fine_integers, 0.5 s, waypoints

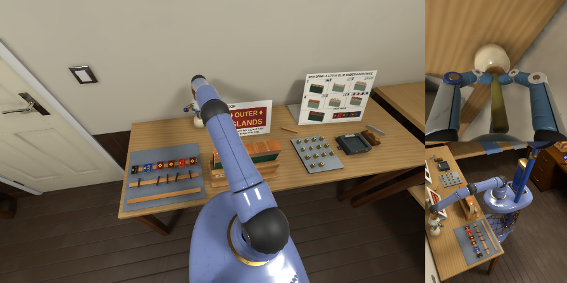R 741 87 879, 18 2 -98, 98 -1 18, 11, tips 0 -14 132, 11 6 132, -12 7 132. Base. Head -10 54. Camera 12 138 1596, 58 -10 -81, -18 -98 0
74095,8713,87934,21450,21265,2207,1071,0,-1435,13231,1066,625,13168,-1167,652,13166,0,0,0,-1762,9410

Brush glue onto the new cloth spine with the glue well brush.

74081,8641,93234,21484,21304,2194,0,0,-535,12623,-42,-72,12361,-67,49,12364,27,2,0,-1754,9408
